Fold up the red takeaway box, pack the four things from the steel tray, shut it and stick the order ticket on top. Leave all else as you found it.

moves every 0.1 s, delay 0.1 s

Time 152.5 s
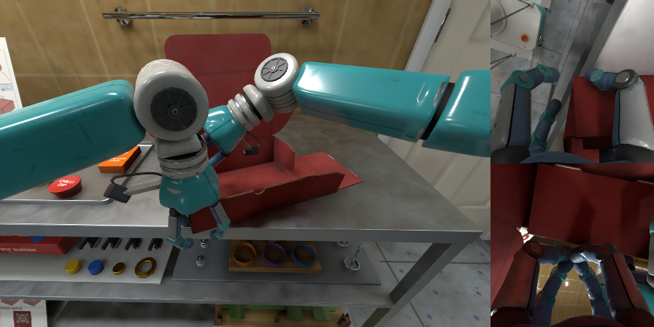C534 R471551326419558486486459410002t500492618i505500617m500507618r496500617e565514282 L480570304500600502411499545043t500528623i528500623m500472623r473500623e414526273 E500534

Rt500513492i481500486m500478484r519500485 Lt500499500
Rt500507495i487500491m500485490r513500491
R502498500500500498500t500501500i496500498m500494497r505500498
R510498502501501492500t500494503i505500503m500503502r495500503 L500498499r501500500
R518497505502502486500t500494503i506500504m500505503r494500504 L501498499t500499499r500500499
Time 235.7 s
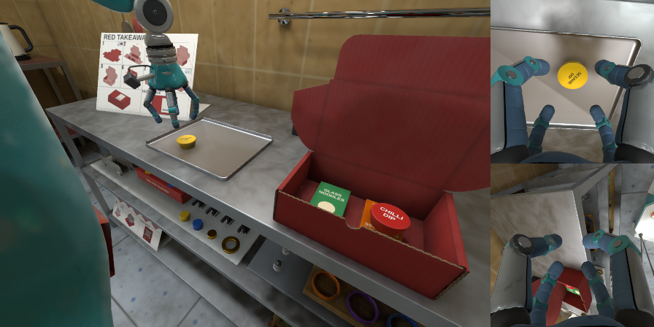C534 R602534217519586547402517508036t500476623i524500623m500525623r476500623e596486120 L455550374500600501403500477069t500541623i541500623m500459623r459500623e400463339 E549534

hold
L503515507
L505530513499500500500
L505532512
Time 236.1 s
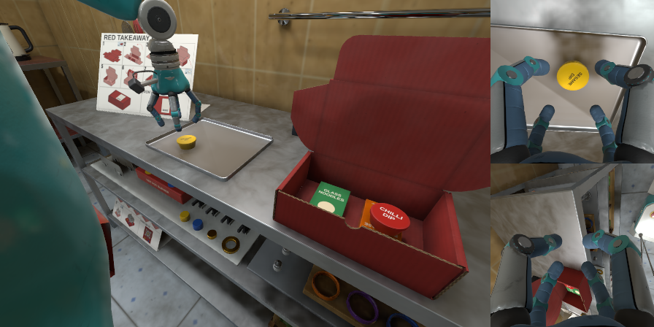C534 R602534217519586547402517508036t500476623i524500623m500525623r476500623e596486120 L457556376500600500403500477069t500541623i541500623m500459623r459500623e402471341 E549534

L502527507
L501522503
L500519500
L499511500
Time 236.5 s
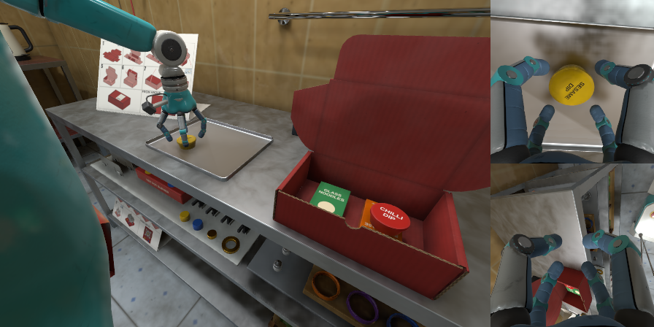C534 R602534217519586547402517508036t500476623i524500623m500525623r476500623e596486120 L457567378500600499403500477069t500541623i541500623m500459623r459500623e404481342 E549534

L499503500
hold
Lt500496500i496500500m500504500r504500500
Lt500488500i488500500m500512500r512500500
Lm500512500
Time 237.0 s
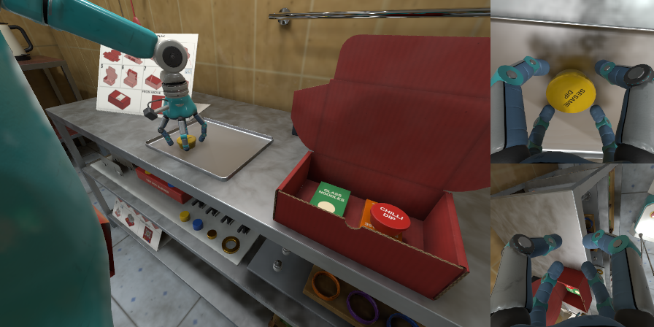C534 R602534217519586547402517508036t500476623i524500623m500525623r476500623e596486120 L457569378500600500403500477065t500539623i539500623m500460623r460500623e404482341 E549534

Lt500489500i488500500m500512500r512500500
Lt500499500i497500499m500504499r503500499
Lt500496498i492500497m500508497r507500497
L500498499t500494497i490500496m500511496r510500496
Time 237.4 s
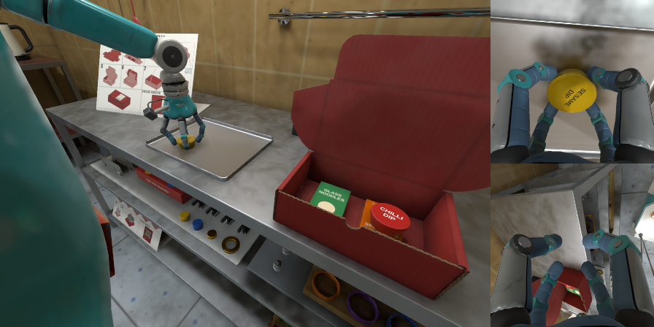C534 R602534217519586547402517508036t500476623i524500623m500525623r476500623e596486120 L457568378500600500403500477050t500531623i532500623m500468624r468500623e404482342 E549534

L500491499m500510497r509500497
L499483500i491500498r508500498
L499474500
L500471499t500495499
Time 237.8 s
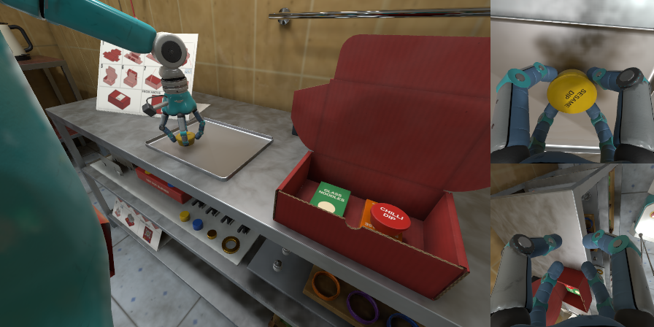C534 R602534217519586547402517508036t500476623i524500623m500525623r476500623e596486120 L457564378500600500403500477048t500530622i531500622m500469623r469500622e403477341 E549534

L500480499
L500492500
hold
hold
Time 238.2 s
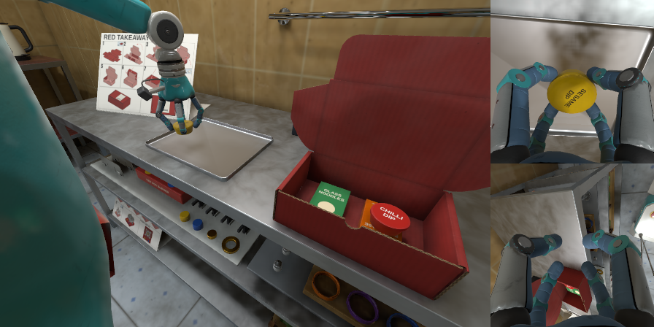C534 R602534217519586547402517508036t500476623i524500623m500525623r476500623e596486120 L457557378500600500403500477048t500530622i531500623m500469623r469500622e403474341 E549534

hold
hold
L499499500
hold
L499498500
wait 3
L516495485
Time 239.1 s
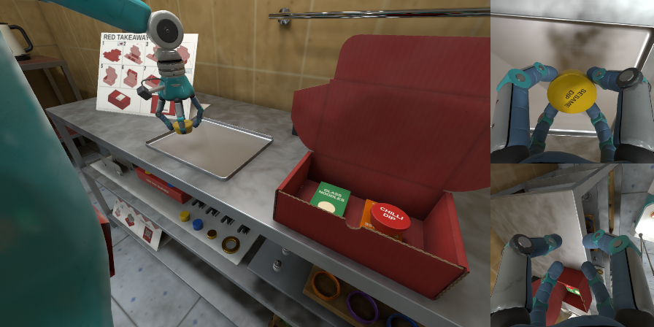C534 R602534217519586547402517508036t500476623i524500623m500525623r476500623e596486120 L457557378500600500403500477048t500530622i531500623m500469623r469500622e403473341 E549534

L533491469500501500500e508502505
L540489464
L539489464
L539490465500501500500
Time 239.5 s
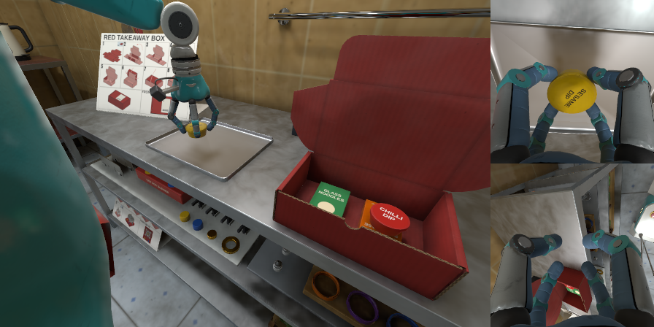C534 R602534217519586547402517508036t500476623i524500623m500525623r476500623e596486120 L473553364500600500403500478048t500530622i531500623m500469623r469500622e407477344 E549534

L540490465
L540490466499501499500
L540491467
L541492467
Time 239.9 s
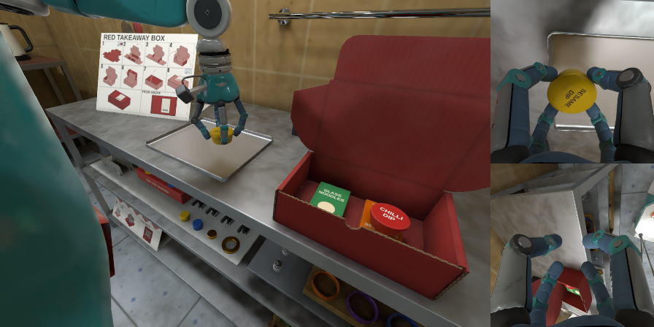C534 R602534217519586547402517508036t500476623i524500623m500525623r476500623e596486120 L490550349500600499402500479048t500530622i531500623m500469623r469500622e418486347 E549534

L542493467500501500500
L543494468
L543494468500501500500
L543495469t500494498i491501497r508501498
